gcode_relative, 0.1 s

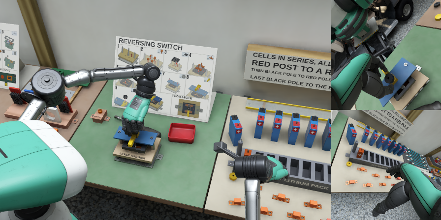R 535 -309 1069, 0 0 -100, 100 0 0, 96, tips 15 -12 123, 21 106 124, 4 106 125, -13 107 122, -28 104 102. L 501 177 986, 0 0 -100, 99 13 0, 23, tips 15 -20 124, 15 -73 125, 6 -43 74, -10 -40 66, -22 -39 59. Base. Camera -41 -550 1926, 50 52 -69, 68 -73 -5

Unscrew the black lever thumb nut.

T2 G91 G1 X0.3 Y0.6 Z-0.6
